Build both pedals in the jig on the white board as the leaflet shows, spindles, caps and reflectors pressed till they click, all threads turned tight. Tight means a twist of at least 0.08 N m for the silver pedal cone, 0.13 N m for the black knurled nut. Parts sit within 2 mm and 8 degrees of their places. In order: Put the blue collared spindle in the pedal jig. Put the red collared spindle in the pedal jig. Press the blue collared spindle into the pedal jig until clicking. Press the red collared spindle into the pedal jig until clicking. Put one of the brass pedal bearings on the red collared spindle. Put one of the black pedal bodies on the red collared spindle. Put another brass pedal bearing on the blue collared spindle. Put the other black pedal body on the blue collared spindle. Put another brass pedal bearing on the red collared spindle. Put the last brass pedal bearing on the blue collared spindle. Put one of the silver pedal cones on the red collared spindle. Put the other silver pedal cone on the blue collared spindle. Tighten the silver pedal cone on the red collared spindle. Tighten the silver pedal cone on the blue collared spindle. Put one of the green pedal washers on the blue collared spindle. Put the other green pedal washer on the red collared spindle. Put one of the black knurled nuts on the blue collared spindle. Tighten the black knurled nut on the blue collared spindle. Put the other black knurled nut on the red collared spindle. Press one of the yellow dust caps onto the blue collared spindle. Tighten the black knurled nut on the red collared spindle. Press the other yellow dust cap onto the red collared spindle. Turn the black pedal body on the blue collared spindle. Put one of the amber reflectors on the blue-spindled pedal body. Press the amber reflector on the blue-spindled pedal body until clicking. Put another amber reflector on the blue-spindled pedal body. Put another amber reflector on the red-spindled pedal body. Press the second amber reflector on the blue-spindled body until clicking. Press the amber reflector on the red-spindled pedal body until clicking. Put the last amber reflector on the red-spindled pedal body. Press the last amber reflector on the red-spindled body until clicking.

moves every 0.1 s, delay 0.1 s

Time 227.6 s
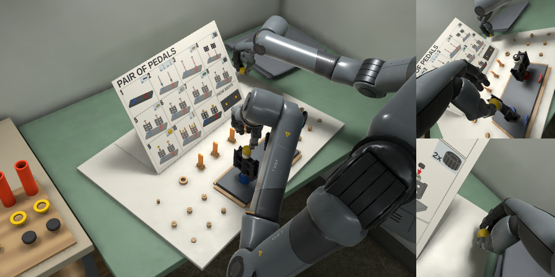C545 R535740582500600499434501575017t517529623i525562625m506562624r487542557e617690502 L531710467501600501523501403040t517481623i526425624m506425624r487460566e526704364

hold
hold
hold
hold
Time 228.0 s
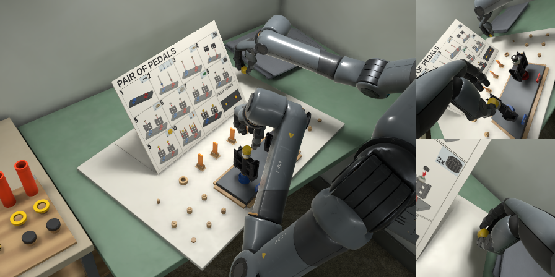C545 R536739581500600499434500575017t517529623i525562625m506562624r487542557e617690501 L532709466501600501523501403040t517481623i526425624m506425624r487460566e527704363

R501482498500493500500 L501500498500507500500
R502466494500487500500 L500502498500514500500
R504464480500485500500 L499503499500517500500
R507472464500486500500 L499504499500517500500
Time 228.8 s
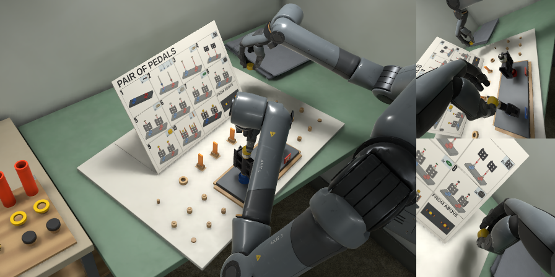C545 R540723562500600500416500554017t517529623i525562625m506562624r487542557e631696500 L532711465500600502487502401040t517481623i526425624m506425624r487460566e522701360

R510491447499492499500 L499503499500517500500
R511491447499492499500 L499503499500517500500
R511490446499492500500 L499503498500517500500
R511490446499492500500 L499503498500517500500
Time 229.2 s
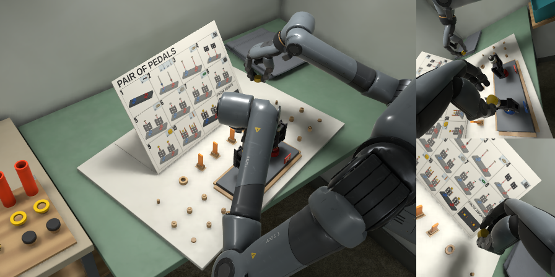C545 R544719540500600500410500544017t517529623i525562625m506562624r487542557e641702493 L532713465500600501462501407040t517481623i526425624m506425624r487460566e518698360

R511491446499492500500 L499503498500517500500
R511491447499492499500 L499503499500515500500
R510491447499492499500 L499502499500509499500
R510490448499492500500
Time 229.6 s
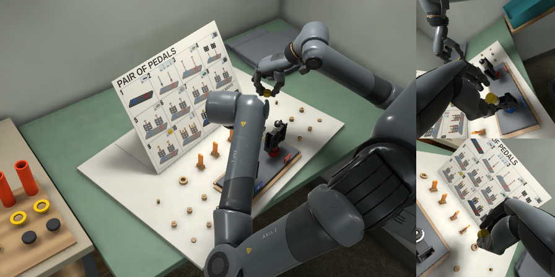C545 R549714517500600500405500533017t517529623i525562625m506562624r487542557e648706486 L531714464500600501441501420040t517481623i526425624m506425624r487460566e515695362

R510490449499492500500
R510493453500493500500 L501500500500500500500
R507502466499492500500
R504509481499492499500
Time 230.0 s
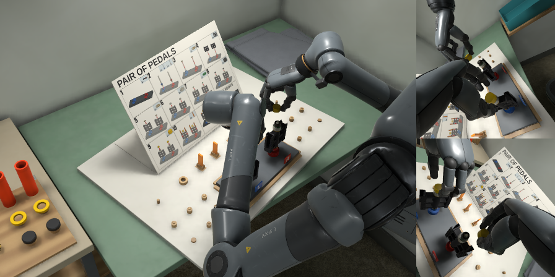C545 R553711495500600501402500522017t517529623i525562625m506562624r487542557e653708481 L531714464501600501438502421040t517481623i526425624m506425624r487460566e514695362

R501508492499495499500
hold
hold
hold
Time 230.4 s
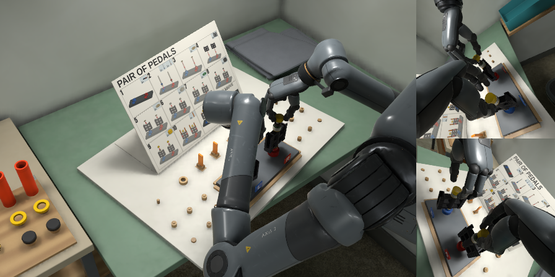C545 R553713490501600500401501514017t517529623i525562625m506562624r487542557e655708480 L531715464501600501438501421040t517481623i526425624m506425624r487460566e514695362

R499501500 L499510500499500501500
R498503501 L499519500
R499504501 L499523500
R500504500 L500521499
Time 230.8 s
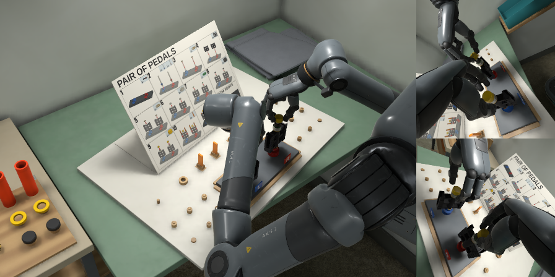C545 R553714490501600499401501514017t517529623i525562625m506562624r487542557e655708480 L531719464500600500438500421040t517481623i526425624m506425624r487460566e515695361

R500505500 L500517499
R500506500 L500512499
R501507500 L500506500
R501507500
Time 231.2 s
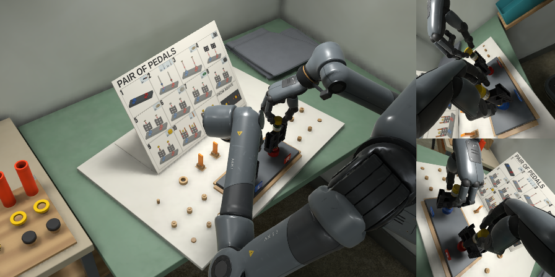C545 R553716490501600499401501514017t517529623i525562625m506562624r487542557e655708479 L531726464500600501438500421040t517481623i526425624m506425624r487460566e517697360

R500505500
L501500500
hold
L500500500
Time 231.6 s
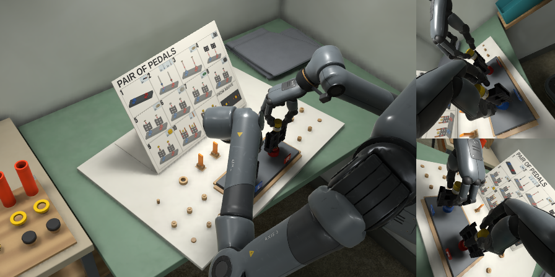C545 R553718490501600499401501514017t517529623i525562625m506562624r487542557e656708479 L531727464500600501438500421040t517481623i526425624m506425624r487460566e517697360

Lt500498500i500502500m500502500
Lt500496500i500504500m500505500
Li500504500
Lt500497500i500504500m500505500
Lt500497500i500504500m500505500
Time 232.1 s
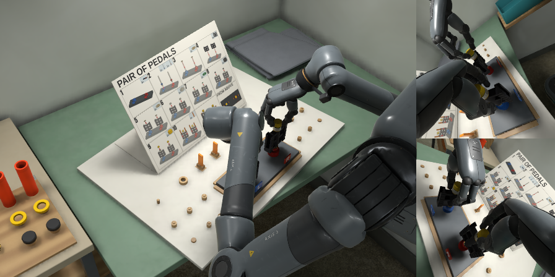C545 R553718490501600499401501514017t517529623i525562625m506562624r487542557e656708479 L531727464500600501438500421033t517478623i526428624m506429624r487460566e517697360

Lt500497500i500504500m500505500
Lt500497500i500504500m500505500
Lt500497500i500504500m500505500
Lt500497500i500504500m500505500
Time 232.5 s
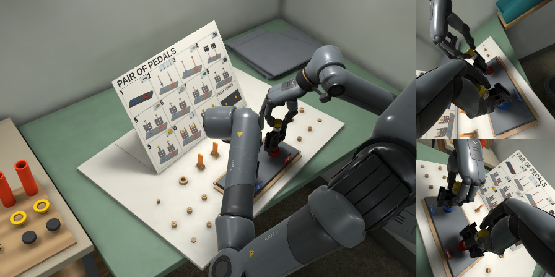C545 R553718490501600499401501514017t517529623i525562625m506562624r487542557e656708479 L531727464500600501438500421025t517475623i525433624m506435625r487460566e517697360

Lt500497500i500504500m500499500
Lt500497500i500504500
Lt500496500i500505500
Li500505500
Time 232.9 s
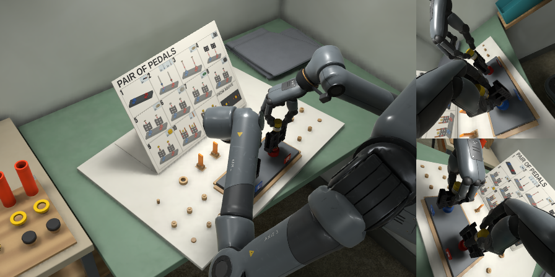C545 R553718490501600499401501514017t517529623i525562625m506562624r487542557e656708479 L531727464500600501438500421018t517472623i525438625m506436625r487460566e517697360

Lt500501500i500501500m500501500
Lt501497499i500502499m500503499r500500499
Lt501495499r500500497
Li500503499m500503499
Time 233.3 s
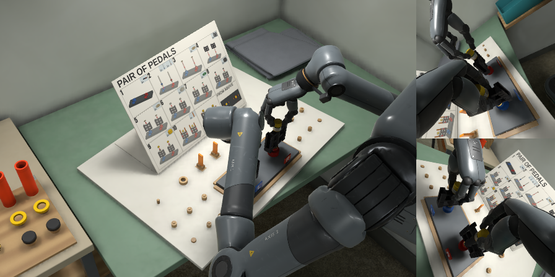C545 R553718490501600499401501514017t517529623i525562625m506562624r487542557e656708479 L531727464500600501438500421016t517471623i525439625m506436625r487460566e517697360

Lr500500497
L500500500500497500500r500500497
L500500500500484500500
L500501499500469500500r500499498e521515486
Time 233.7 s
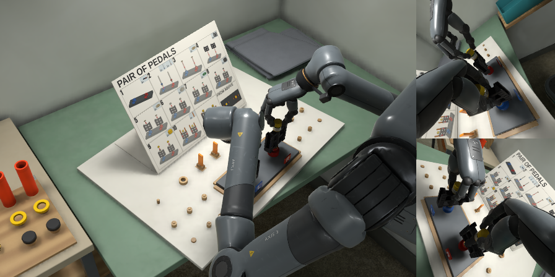C545 R553718490501600499401501514017t517529623i525562625m506562624r487542557e656708479 L531727464500600501440500420015t517470623i525440625m506437624r487460562e517697360

L501501499500461501500t500496499
L501501499500460501500
L500502500500460501500
Rt500507499m500495498r500501499 L500502499500460501500e536520504
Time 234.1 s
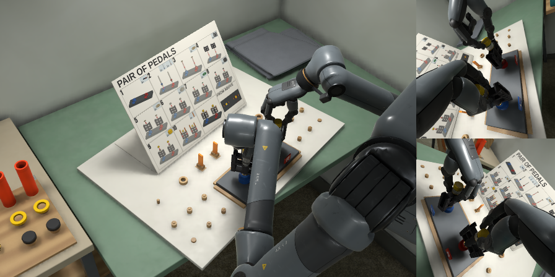C545 R553718490501600499401501514017t517529623i525562625m506562624r487542557e656708479 L531726464500600501487501401014t517469623i525440625m506437624r487459560e527704355

L501502499500460501500
L501502499500459501500
L501502499500459501500
L501502499499463501500
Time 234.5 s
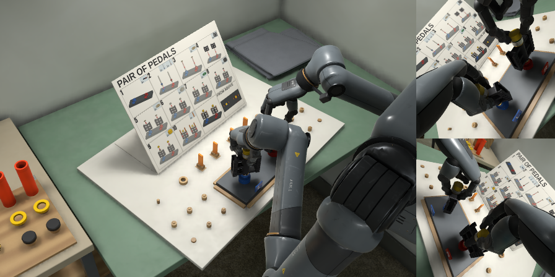C545 R553718490501600499401501514017t517529624i525562625m506562624r486543556e656708479 L531726464500600501546501411014t517469623i525439625m506436624r487459560e542712358

L501502499499476500500
hold
hold
hold
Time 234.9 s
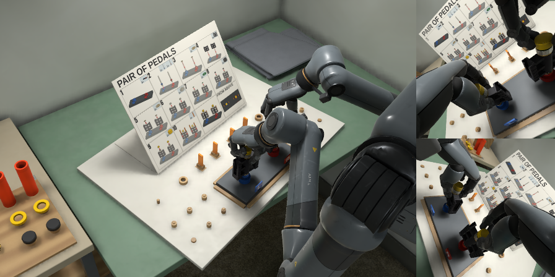C545 R553718491501600499401501514017t517529624i525562625m506562624r486543556e656708479 L531726465500600501574501433014t517469623i525439625m506436625r487459560e550714364

Rt501511497i500495498m500494497r500499501 L501501498t500498500i500503499r500500499
Rt502520493i499490496m500490495 Lt500499500i500501500m500501500
Rt503530488i499485495m500486493 L501500499t500501500i500499500m500499500r500500501
Rm500486493 Lt500502500m500499500r500500501
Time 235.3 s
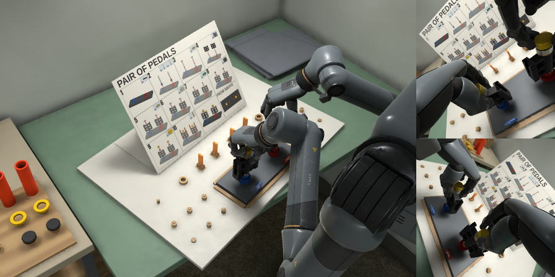C545 R553718491501600499401501514015t517529624i525562624m506561623r486542557e656708479 L531726465500600501574501433015t517469623i525438625m506436625r487459560e550714364

Ri499485495m500485493 L500498499t500503500i500499500m500498500
Rr500501499 L500495499t500503500i500498500m500498500
R500502500 L500485500t500506500i501493499m500495499r500500501
R500504500 L500476500t500510500i501487499m500491499r500501503
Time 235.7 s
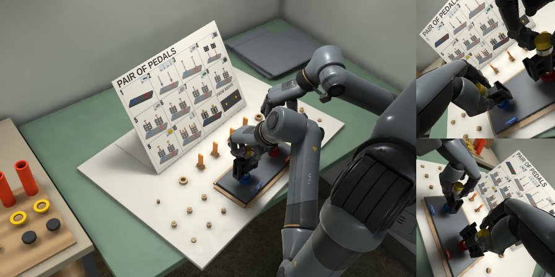C545 R553718490501600499401501514014t517531623i525562625m506562624r486543557e656708479 L531725464500600501574501433020t517471623i525436625m506433625r487459561e550714365

R500506500 L501471500i501487499m500493500r500501504
R500508500 L500473501i501494500r500501504e487496514
R500510500500500500500 L499483501i500500501r500500503e486496508
R500512500 Li500502500
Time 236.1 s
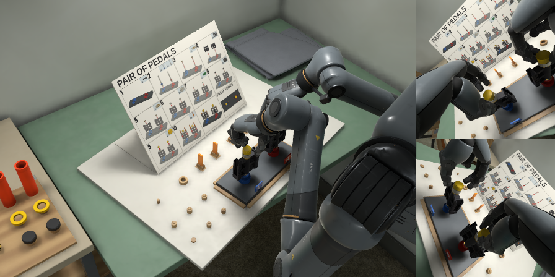C545 R553719490500600500401500514014t517531623i525561625m506562623r486543556e657708478 L531714464500600501574501433040t517481623i526423624m506425625r487460565e547713370

R500513500 Li500502500
R501515500t504530488i499485494m500487495
hold
hold
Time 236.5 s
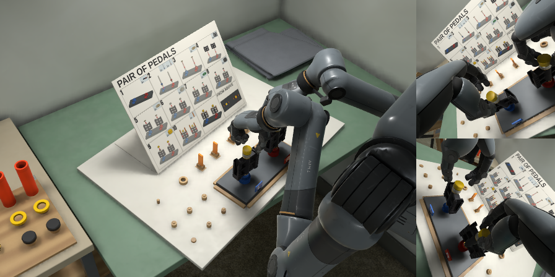C545 R553719490498600500401498514014t516530623i525560624m506561623r486543556e658708477 L531712464500600501574501433040t517481623i526425625m506425625r487460566e546713371

R500508500
R501503500
R500501501
R500499500
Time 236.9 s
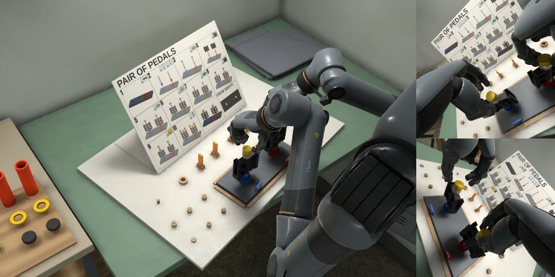C545 R553719490499600500401499514014t516530623i525561624m506561623r486543556e657708478 L531713464500600501574501433040t517481623i526425625m506425625r487460566e546713371

R501499500
R500499500
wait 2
Lt500501501i500498501m500501500
Lt500508502i501491502m500510495
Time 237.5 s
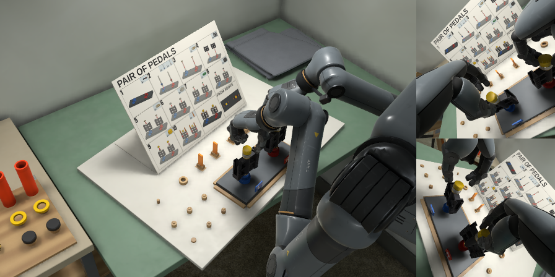C545 R553719490500600500401500514014t516530623i525561624m506561624r486543556e657708478 L531713464500600501574500433040t517482623i526425625m506425625r487460566e546713371

Lt500518501i502481501m500522480
Lt500525499i502476499m500528462
Lt500523497i502480497m500519459
Lm500508476
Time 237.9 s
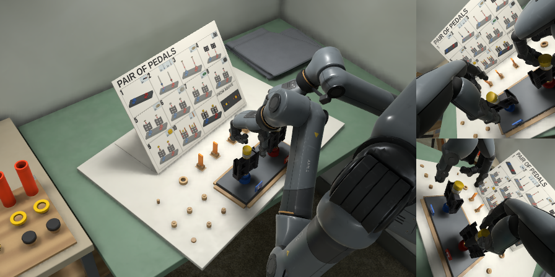C545 R553719490500600500401500514014t516530623i525561624m506561624r486543556e657708478 L531713464500600501574500433060t516503624i528401626m506453594r487460566e546713371

Lm500501489
Lm500500496
Lm500500497
Rt502516495i499492497m500493497
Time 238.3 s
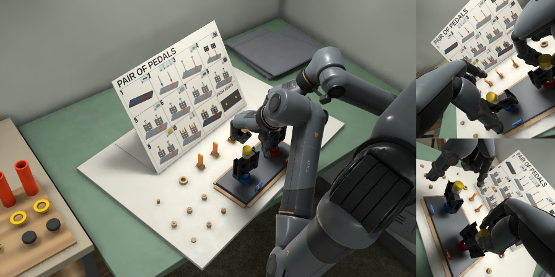C545 R553719490500600500401500514014t516530623i525561624m506561624r486543556e657708478 L531713464500600501574500433069t516513622i529398625m506456576r487460566e546713371

R501498500t499500500i500499500m500499500
Rt500499500i500501500m500501500
R500498500t500499500i500501500m500501500
R500497500t500499500i500502500m500502500
R500496500t500498500i500502500m500503500
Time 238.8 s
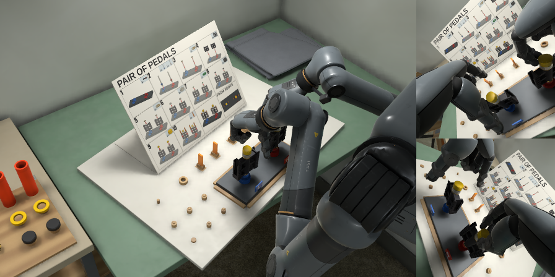C545 R553718491500600500401500514019t516527624i525563625m506563624r486543556e657708478 L531713464500600501574500433069t516513622i529398625m506456575r487460566e546713371

R500492500t500493500i501508500m500509500r500498504
R500486500t501494500m500507500r500497506
R500486500t501497500r500498507
Rr500499506
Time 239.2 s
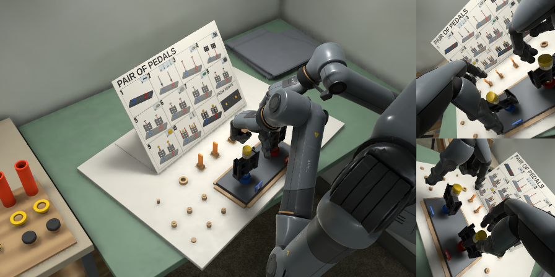C545 R553715491500600500401500514031t516522624i526570625m506570624r487541560e656708480 L531713464500600501574500433069t516513622i529398625m506456575r487460566e546713371

hold
hold
Rr500500501
Rt500499500i500502500m500499500
Rt500492501i501510502m500492496
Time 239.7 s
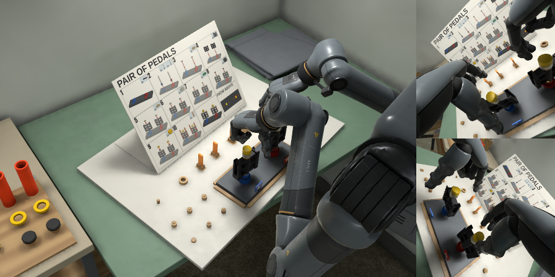C545 R553713491500600500401500514033t517522624i526572625m506571624r487540566e655708480 L531713464500600501574500433069t516513622i529398625m506456575r487460566e546713371

Rt500480501i502522502m500476478
Rt500471499i502526500m500476463
Rt500474497i502522497m500485463
Rm500495477
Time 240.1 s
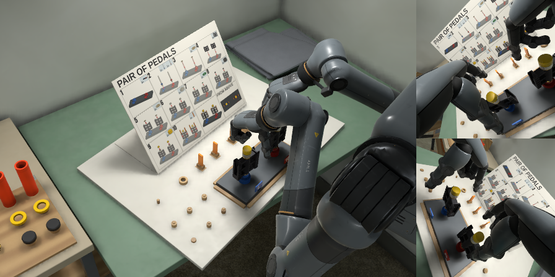C545 R553713491500600500401500514057t517498624i528597626m506546594r487540566e655708480 L531713464500600501574500433069t516513622i529398625m506456575r487460566e546713371

Rm500498490
Rm500499494
Rm500500496
hold
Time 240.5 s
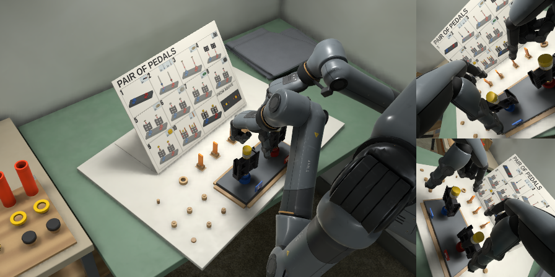C545 R553713491500600500401500514070t517488622i529604624m506543577r487540566e655708480 L531713464500600501574500433069t516513622i529398625m506456575r487460566e546713371

hold
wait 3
R497502506t500508502i500498501 L498493501500499500500t501498500i500501500
R494504514t500514502i499492501 L494488502500498500500t500493502i499506500e490496509
R491506520t500517501i499488500 L487490506500496500500t500488502i499510500e486495510
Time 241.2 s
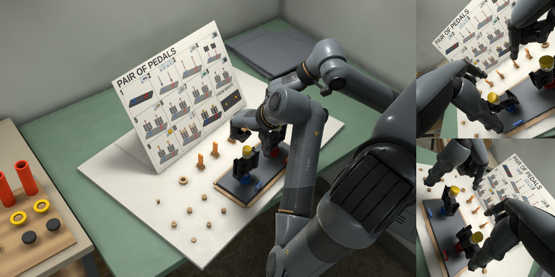C545 R552714492500600500401500514065t517491623i529602625m506544575r487540566e654708481 L530711464500600501575500433066t517511622i528400625m506456575r487460566e546713372

R489507522t500512500i499489500 L479496510500495500500t500485501i499509499e483493509
R488507523t500510500i499490500 L475500512500496500500t500488500i499509499e485493509
R488507525t500512500i499488500 L473501512501496500500t500491500i499511500e488494509
R488508525t500515500i499489500 L474501512501496500500t500489500i499512500
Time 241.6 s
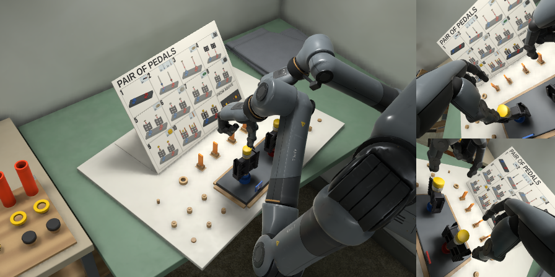C545 R548717502500600499401500514040t517508624i527587625m506544575r487540566e651706484 L521709469500600500578500438044t517495624i527413625m506456575r487460566e539710376

R488508525i499489500 L474501512500496500500t500488500i499512500
R488507525t500508500i499488500 L474501512500495501500i499512500
R488508524t500506500i499489500 L474503512501495501500t500492500i499510500
R489510522t500504499i499492498m500500499 L475506511501495500500t500493500i500505500
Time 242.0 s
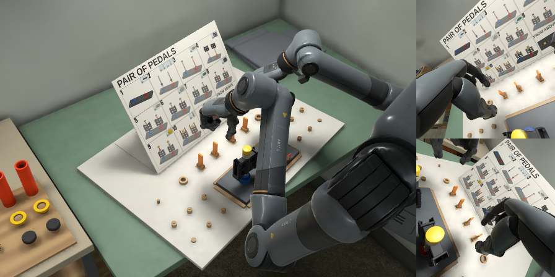C545 R542720513500600499401500514019t517522624i526572625m506544575r487540566e646705488 L510710474500600501583501444024t517483624i526428625m506456575r487460566e535708381

R491512518t500499500i500497500 L476509510500494500500t500496500i500501500
R494514512t500500499i500498500 L479515509500495500500t500495499i499509498m500500499r500500499
R497515506t501511497i499489497m500500498r500500499 L483519508501496501500t500499500i500502500m500500499r500500501
R500514502t500501500i500501500m500500501r500500501 L490522504501497501500t500496499i500503499r500500501
